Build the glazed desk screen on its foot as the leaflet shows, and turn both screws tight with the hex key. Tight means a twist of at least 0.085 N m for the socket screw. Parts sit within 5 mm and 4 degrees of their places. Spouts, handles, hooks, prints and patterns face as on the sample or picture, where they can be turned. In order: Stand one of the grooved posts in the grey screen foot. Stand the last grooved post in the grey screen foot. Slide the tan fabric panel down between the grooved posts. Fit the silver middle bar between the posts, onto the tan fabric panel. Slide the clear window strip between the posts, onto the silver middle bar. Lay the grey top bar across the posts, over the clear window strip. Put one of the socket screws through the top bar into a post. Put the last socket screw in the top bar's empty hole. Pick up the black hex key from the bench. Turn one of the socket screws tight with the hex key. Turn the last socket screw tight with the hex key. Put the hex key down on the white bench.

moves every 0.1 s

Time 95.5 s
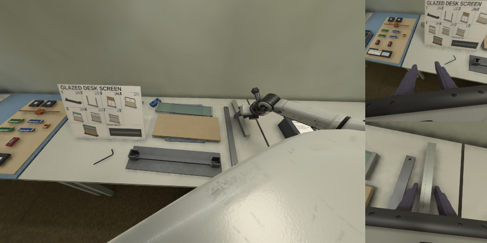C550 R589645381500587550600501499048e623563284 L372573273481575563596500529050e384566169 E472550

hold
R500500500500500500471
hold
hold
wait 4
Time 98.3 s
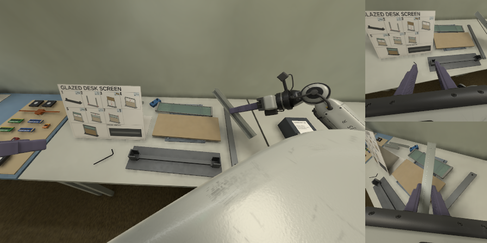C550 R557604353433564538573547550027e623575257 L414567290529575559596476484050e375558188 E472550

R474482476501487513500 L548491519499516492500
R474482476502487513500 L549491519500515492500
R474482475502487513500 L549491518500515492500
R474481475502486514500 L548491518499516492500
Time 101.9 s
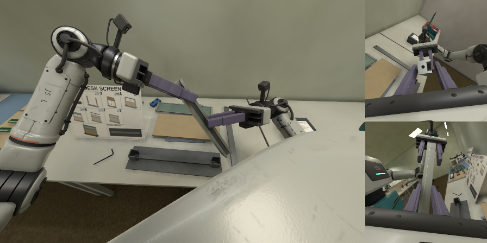C550 R516572310404494471473558577027e606596261 L506556318589545497527442423050e417567264 E472550

L500501500500500500460
L500500500500500500460
hold
L500500500500500500460
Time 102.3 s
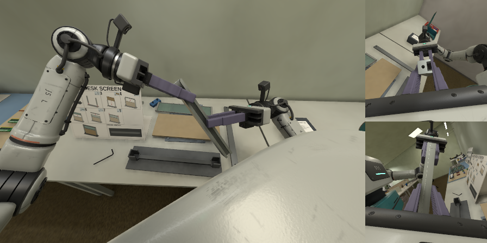C550 R516572310404494471473558577027e606596261 L507557318589545497527442423028e417567264 E472550

L500500500500500500472
R500500500500500500523
hold
hold
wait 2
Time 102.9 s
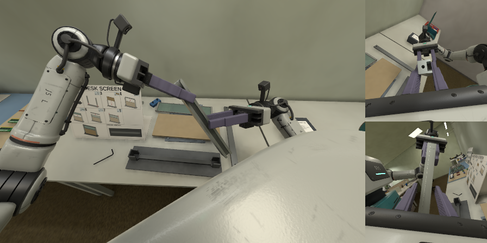C550 R516572310404494471473558577050e606596261 L507557318589545497527442423027e417567264 E472550

hold
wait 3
R505500501
R512501503
R520501506
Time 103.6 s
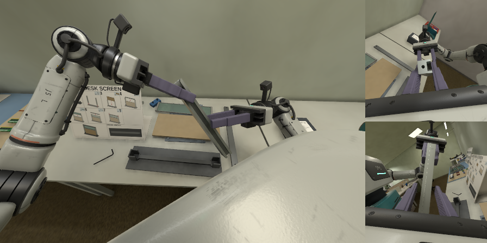C550 R519573311404494472473558577050e607595261 L507557318589545497527442423027e417567264 E472550

R527501509
R530501513500500499500
R530499517501501497500 L499500500
R525494527503503494500 L495500500500498501500
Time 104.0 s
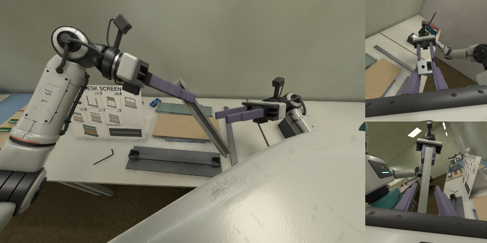C550 R531573316404496472475558577050e610592263 L506557318589545497527442423027e417567264 E472550

R518490537504506491500 L491501500500496503500
R513486545505508488500 L484503500500493506500
R512484549505509487500 L477505500500490509500
R512483550506509486500 L472505500500487510500e479496489
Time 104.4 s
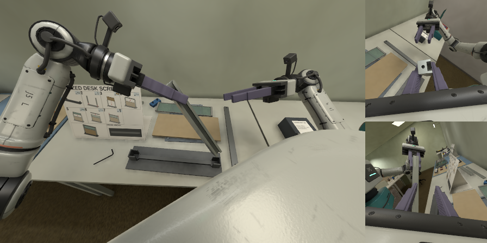C550 R538568333402511481491556582050e616582277 L501558318585552505538445425027e411565261 E472550

R511483550506509486500 L470505500500487510500
R511484549506510487500e511459527 L469505500500487510500
R510486545505509488500 L469505500500487511500
R508490533504507491500 L469505500500487511500
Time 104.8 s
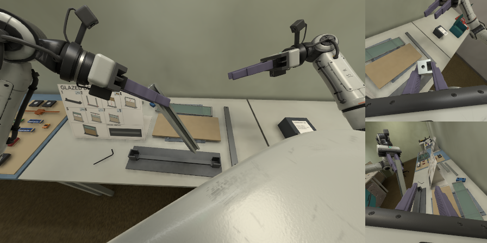C550 R544560357406534497515547587050e620564290 L486561318571567523563455437027e401562256 E472550

R505494521503505494500 L469505500500487511500
R502498510 L469505500500487511500
R501500503 L468505500500487511500
L468505499500486511500
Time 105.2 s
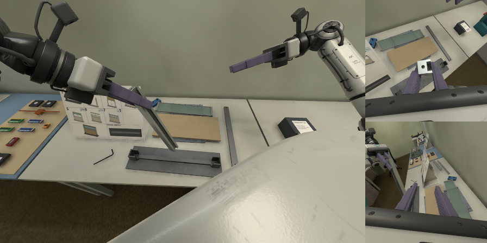C550 R545558362408539502521544587050e621558292 L472563318552577537582468452027e394556251 E472550

R500500500 L468504499500487511500
L468504499501487511500
L468504499501487511500
L467504498500487511500
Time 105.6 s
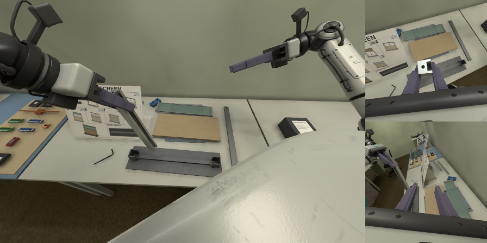C550 R545558362408539502521544587050e621558292 L457565318529584546594484470027e390551247 E472550

L468504498500487510500
L472506498500488509500
L477508498500490508500
L484512499500493506500
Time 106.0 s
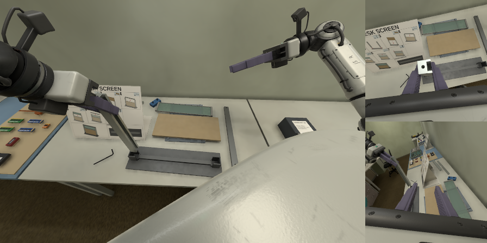C550 R545558362408539502521544587050e621558292 L445568317508586550599498488027e387548245 E472550

L492515499
L497514499500499501500
L499509500
L501504500
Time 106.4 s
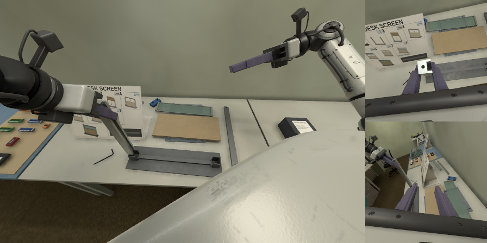C550 R545558362408539502521544587050e621558292 L443574317504586550600501491027e386550243 E472550

hold
L500500500
hold
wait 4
L500501500
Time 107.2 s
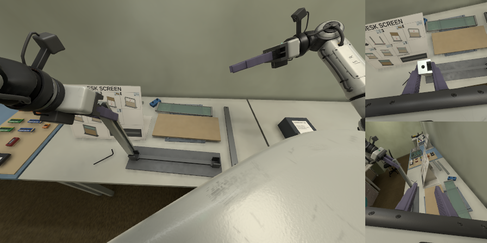C550 R545558362408539502521544587050e621558292 L443574317504586550600500491027e386551243 E472550

L500503500500500499500
L500506500
L500508500
L501509500
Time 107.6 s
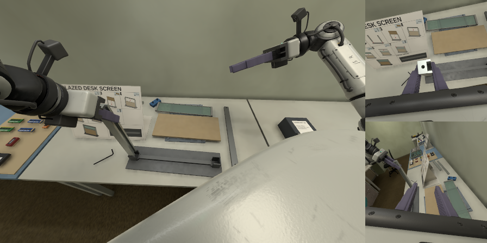C550 R545558362408539502521544587050e621558292 L443577317505587550600500491027e386552242 E472550

L501510500
L500512500
L500514499
L500515499
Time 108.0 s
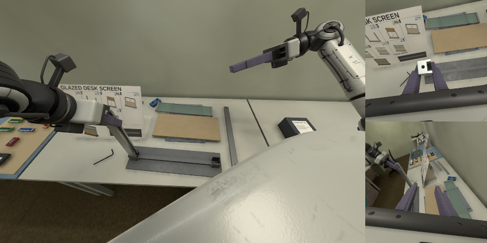C550 R545558362408539502521544587050e621558292 L443583317505586550600500491027e386555241 E472550

L500515500
L500514500
L500511500
L500507499
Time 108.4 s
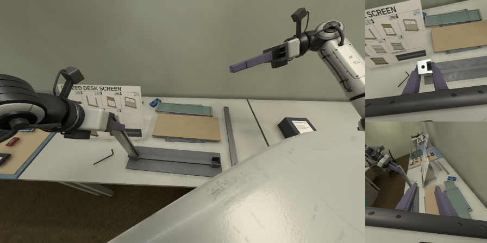C550 R545558362408539502521544587050e621558292 L443589317505586550600500491027e386559239 E472550

L500503499
L500502500
hold
hold
L500502500500499500522
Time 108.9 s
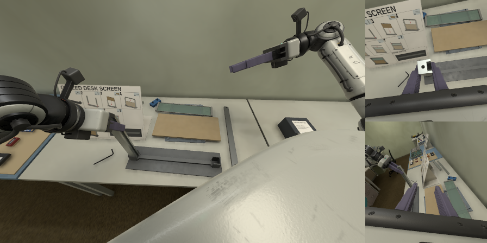C550 R545558362408539502521544587050e621558292 L443589317505586550600500491027e386559239 E472550

hold
hold
hold
hold
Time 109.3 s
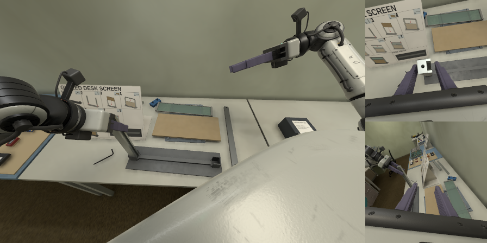C550 R545558362408539502521544587050e621558292 L443589317505586550600500492049e386559239 E472550

hold
hold
hold
hold
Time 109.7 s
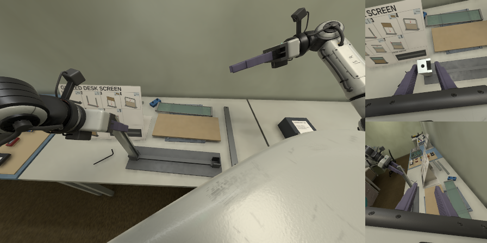C550 R545558362408539502521544587050e621558292 L443589317505586550600500492049e386559239 E472550

hold
hold
hold
hold
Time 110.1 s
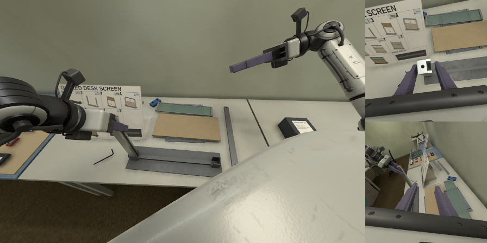C550 R545558362408539502521544587050e621558292 L443589317505586550600500492049e386559239 E472550

hold
hold
hold
hold
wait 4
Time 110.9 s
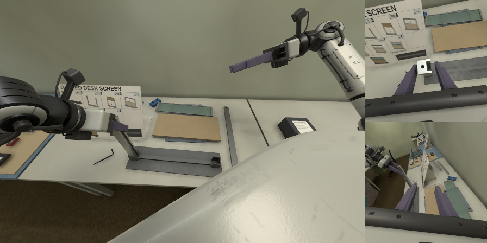C550 R545558362408539502521544587050e621558292 L443589317505586550600500492049e386559239 E472550

L500496498
L499491496
L499483494
L499476492
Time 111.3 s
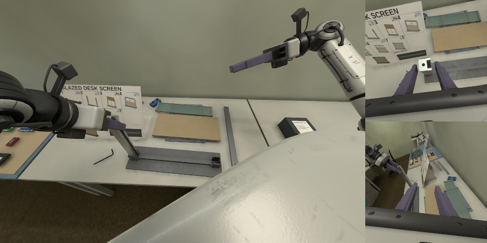C550 R545558362408539502521544587050e621558292 L442584315505586550600500492049e385557239 E472550

L499473490
L499471490
L499472490
L500475491
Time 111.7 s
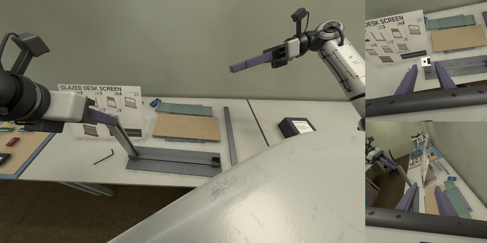C550 R545558362408539502521544587050e621558292 L442573311505586550600499492049e384551240 E472550

L500481493e497483500
L500488496e495485497
L499495498e497490497
Le499497499
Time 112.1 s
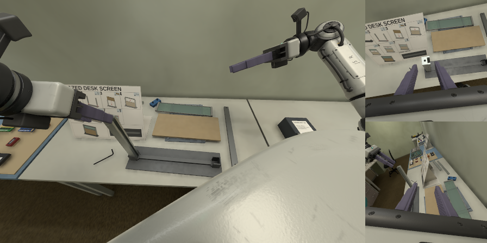C550 R545558362408539502521544587050e621559292 L442567309505586550600500492049e383545239 E472550

hold
hold
hold
B500500504
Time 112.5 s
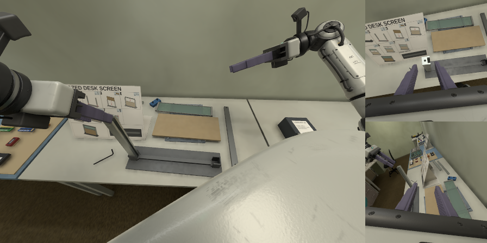C550 R545558362408539502521544587050e621558292 L442567309505586550600500492049e383544240 E472550

B500500510
B500500517
B500500525
R499500500 B500500532
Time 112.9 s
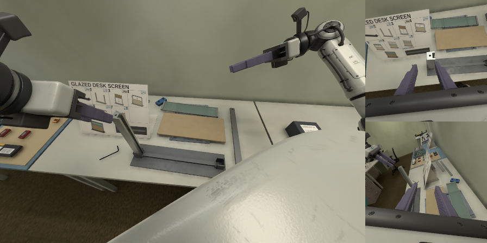C550 R545558362408539502521544587050e622558290 L442567309505586550600500492049e383544241 E472550

L499500500 B500500539
B500500545
R499500500 B500500551
B500500556
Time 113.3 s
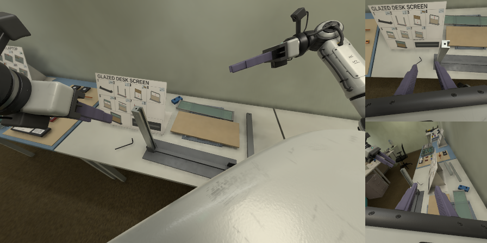C550 R545558362408539502521544587050e623558290 L442567309505586550600500492049e383544242 E472550

B500500561
L500500499 B500500566
B500500570
B500500573
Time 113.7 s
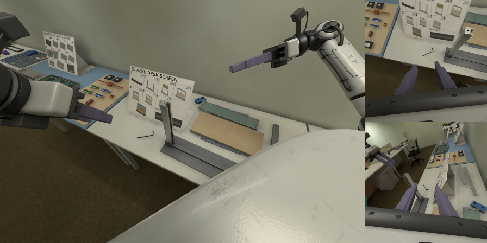C550 R545558362408539502521544587050e621558292 L442567309505586550600500492049e383545239 E472550

L499500500 B500500576
R499500500 B500500579
B500500581
B500500582
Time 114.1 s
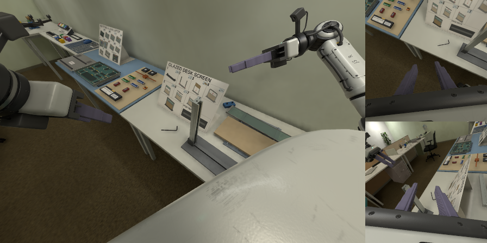C550 R545558362408539502521544587050e623558288 L441567309505586550600499492049e383545243 E472550

B500500582
B500500581
B500500580
B500500579
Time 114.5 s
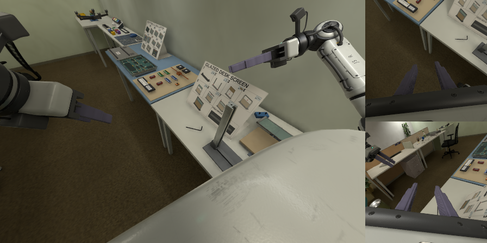C550 R545558362408539502521544587050e623558289 L441567309505586550600499492049e383545243 E472550

B500500577
B500500574
B500500571
R501500500 B500500567
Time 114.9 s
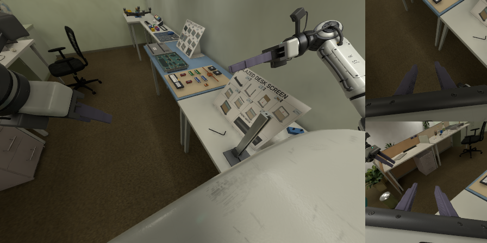C550 R545558362408539502521544587050e623558289 L441567309505586550600499492049e383545242 E472550

B500500562
L501500500 B500500556
B500500551
R501500500 B500500546
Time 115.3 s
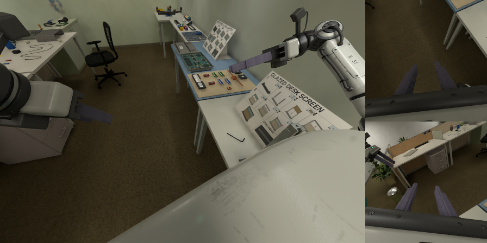C550 R545558362408539502521544587050e622558290 L442567309505586550600499492049e383545241 E472550

B500500539
B500500532
R501500500 B500500526
B500500519
